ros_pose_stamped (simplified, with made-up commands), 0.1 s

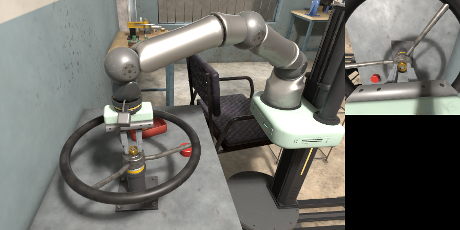R 632 367 182, 0 0 -100, 99 11 0, 22. Base. Camera 566 852 589, -6 -84 -54, -100 8 0
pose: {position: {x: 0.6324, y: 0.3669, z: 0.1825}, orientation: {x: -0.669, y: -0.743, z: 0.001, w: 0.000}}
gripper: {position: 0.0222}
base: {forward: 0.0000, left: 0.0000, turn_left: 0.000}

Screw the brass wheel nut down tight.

pose: {position: {x: 0.6324, y: 0.3668, z: 0.1825}, orientation: {x: -0.819, y: -0.574, z: 0.001, w: 0.001}}
gripper: {position: 0.0002}
base: {forward: -0.0002, left: 0.0000, turn_left: 0.000}
